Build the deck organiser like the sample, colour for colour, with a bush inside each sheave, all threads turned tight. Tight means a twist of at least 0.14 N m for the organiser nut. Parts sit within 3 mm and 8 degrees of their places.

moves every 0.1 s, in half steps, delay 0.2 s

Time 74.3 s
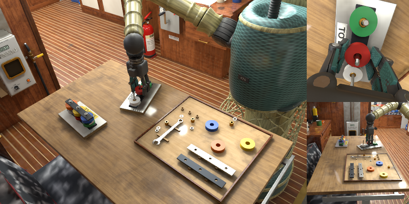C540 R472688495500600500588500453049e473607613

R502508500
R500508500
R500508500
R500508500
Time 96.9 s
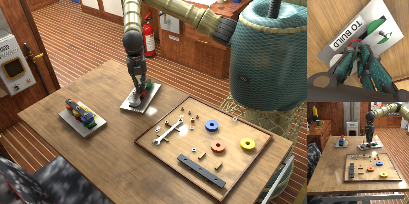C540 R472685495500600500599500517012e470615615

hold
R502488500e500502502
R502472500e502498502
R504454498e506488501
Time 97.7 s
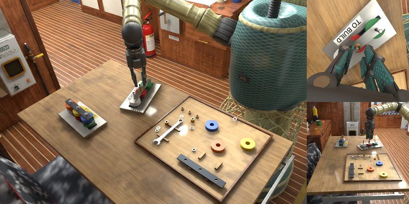C540 R474673493500600500599500517024e471611614

R577496431500506500500e501458424
R588500422500506500500e503454410
R594500419500508500500e507452402
R594500419500508500500e512454399
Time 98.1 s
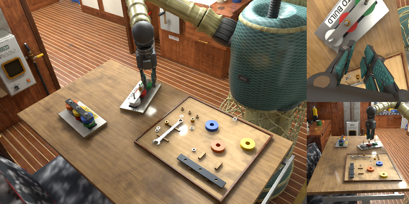C540 R489671480500600500599500512024e472602598

R594502419500508500500e516458395
R594514417498508500500e517464391
R594532417498508500500e517474385
R588552422498506500500e517486387
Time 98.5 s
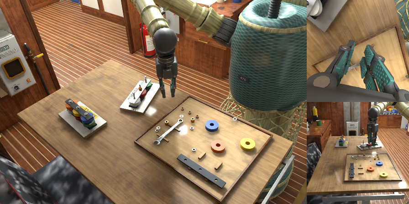C540 R509672462499600501600500506024e475592575

R577568431498506498500e516498393
R559564447e510506415
R537546465498502500500e506508442
R520526484498502500500
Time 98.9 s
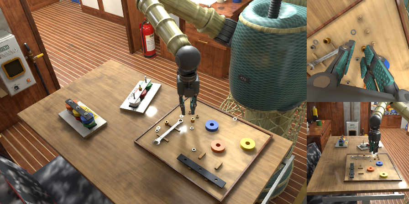C540 R526685447500600501600500502024e479590551

R509510495
hold
hold
hold
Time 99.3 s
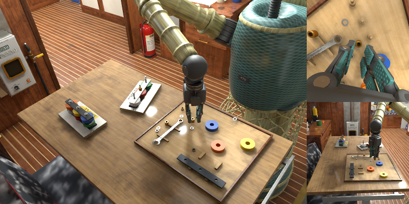C540 R529688445500600500600500501024e479591547

R498506500
R496512500
R498522500
R500526500
R502522500
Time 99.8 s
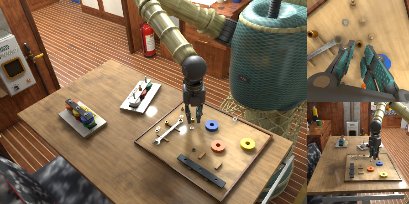C540 R528690445500600500600500501024e479592547

R500516500
hold
hold
R502500500
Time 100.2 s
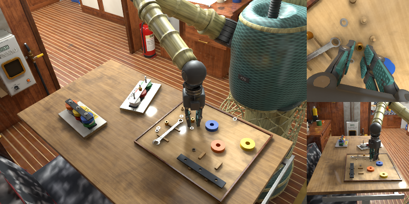C540 R528694445500600500600500501024e479593545

hold
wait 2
R500500500500500500487
hold
hold
